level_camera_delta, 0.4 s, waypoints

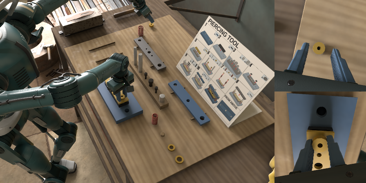R -74 980 805, 0 100 0, -72 0 -69, 25. L 66 991 1393, 45 87 23, 46 0 -89, 42. Base. Camera 1065, 0 76 65, 100 1 0

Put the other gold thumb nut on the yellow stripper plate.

R502500499500505500475 L501505500 B500500500
